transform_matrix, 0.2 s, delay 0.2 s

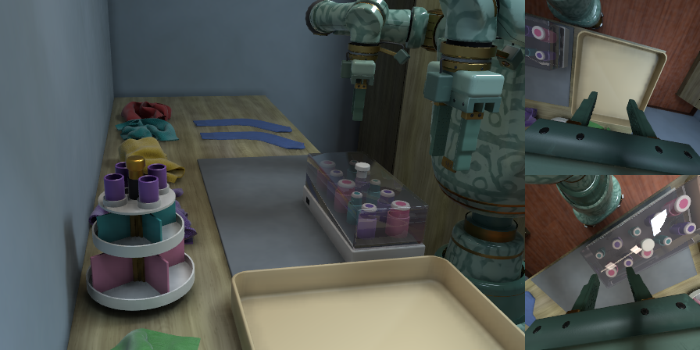R 379 -56 1037, 1 0 -100, 37 93 0, 48. L 462 413 1100, 1 1 -100, 5 100 1, 53. Base. Camera 908 1020 1331, -26 -90 -36, -96 26 4
right matrix: -0.929 0.370 0.005 0.379 0.370 0.929 -0.002 -0.056 -0.006 0.000 -1.000 1.037; gripper: 0.048
left matrix: -0.999 0.049 0.008 0.462 0.050 0.999 0.006 0.413 -0.007 0.006 -1.000 1.100; gripper: 0.053
base: 0.000 0.000 0.000

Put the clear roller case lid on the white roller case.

done
